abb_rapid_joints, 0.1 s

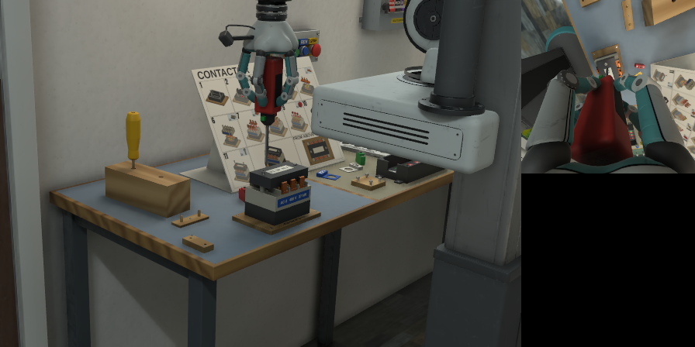R joints -7 3 136 -1 41 79, 405 41 265, -1 -2 -100, 33 -94 1, 34, tips 0 -32 146, 25 -9 145, 7 20 144, -12 18 145, -26 -9 146. Torso joints 784. Base. Camera -519 1077 548, 64 -71 -30, -73 -68 4
MoveAbsJ [-7.2,3.4,136.5,-1.2,40.9,78.7], vmax, fine, tool0;
g_MoveTo 33.8;
Set_thumb [0.0,-31.8,145.5];
Set_index [25.3,-9.5,145.5];
Set_middle [7.3,20.1,144.4];
Set_ring [-12.5,17.6,145.5];
Set_little [-25.6,-9.2,145.9];
Set_torso [783.7];
Set_base [0.0,0.0,0.0];

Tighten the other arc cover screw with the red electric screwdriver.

MoveAbsJ [-9.0,3.8,136.7,-1.7,40.1,80.9], vmax, fine, tool0;
g_MoveTo 18.6;
Set_thumb [-2.0,6.3,119.5];
Set_index [-19.7,8.6,104.5];
Set_middle [6.2,-20.9,117.3];
Set_ring [-0.7,-21.4,114.5];
Set_little [23.4,1.4,102.9];
Set_base [-0.1,0.0,0.0];
